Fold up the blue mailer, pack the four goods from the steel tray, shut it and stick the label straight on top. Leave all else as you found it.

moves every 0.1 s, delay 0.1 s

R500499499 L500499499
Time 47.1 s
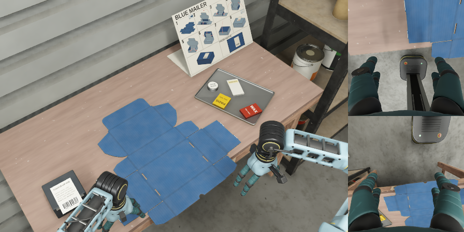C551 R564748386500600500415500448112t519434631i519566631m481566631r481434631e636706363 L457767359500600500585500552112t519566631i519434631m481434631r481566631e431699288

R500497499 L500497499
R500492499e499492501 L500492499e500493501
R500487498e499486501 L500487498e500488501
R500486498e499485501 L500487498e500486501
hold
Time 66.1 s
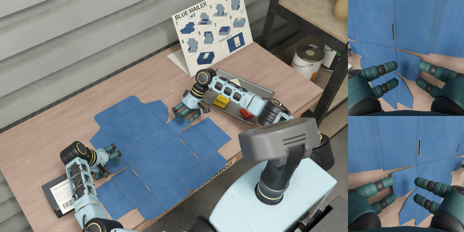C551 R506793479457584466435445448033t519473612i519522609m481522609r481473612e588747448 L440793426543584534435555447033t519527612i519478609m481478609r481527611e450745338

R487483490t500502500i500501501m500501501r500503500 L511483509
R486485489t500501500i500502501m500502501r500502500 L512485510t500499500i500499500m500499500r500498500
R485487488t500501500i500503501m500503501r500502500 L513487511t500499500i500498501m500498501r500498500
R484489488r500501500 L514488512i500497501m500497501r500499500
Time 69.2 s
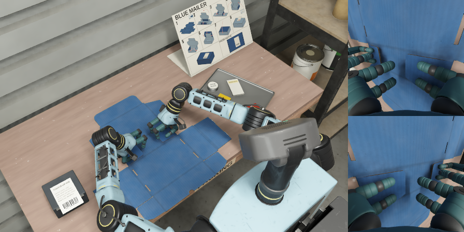C551 R482795460457583465435445448037t519474611i519527611m481527611r481474611e573748442 L463795445543583535435555448036t519526611i519474611m481474611r481526611e458747351

R512477508t500498501 L490476490r500501500
R519472512500500500500t500500499 L483472485500500501500r500500499
R526473516501500498500t500501499r500498500 L478473479499500502500
R535479518503500496500r500500499 L474479470497500503500t500500499
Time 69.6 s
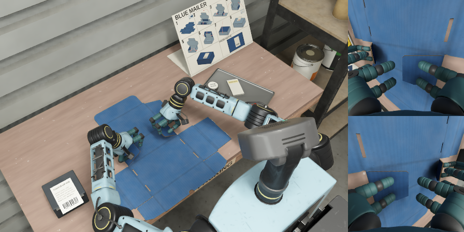C551 R486789463457583465435445448039t519472612i519527611m481527611r481471613e577747445 L459789442543583535435555448038t519528613i519474611m481474611r481527611e455745348

R544485516504500495500r500501499 L475485460496500504500t500499498
R554492506r500502499 L483492449496501504500t500499499r500500501
R560496494r500501499 L493497441
R561500482 L503500437e485503439
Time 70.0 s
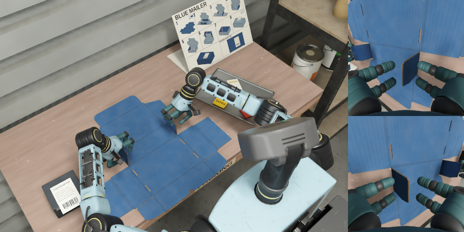C551 R501783468460586469432450446038t519473611i519527611m481527611r481472612e593748449 L451783428539586532433550446037t519527611i519474611m481474611r481527611e448744333

R560504474 L511504436
R555508466e561503492 L520508439
R550512461 L527512443
R545514456499499499500 L534514446
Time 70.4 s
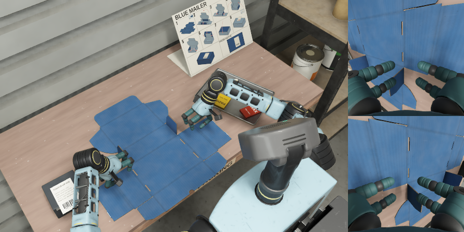C551 R519784462460587470432450446038t519473611i519527611m481527611r481473612e610750447 L453784409538587532432549446037t519527611i519474611m481474611r481527612e445745317

R543515453 L536515448
R541515453 L537515449500500499500
R538515455 L535515453
R530512464 L528512462
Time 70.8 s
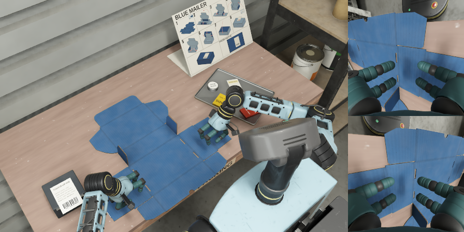C551 R535790445461587470432451446038t519473611i519527611m481527611r481473612e633746441 L466790390538587532432549446037t519527611i519474611m481474611r481527612e447739293

R521508474 L520508474
R512504486 L511504486
L505502494
hold
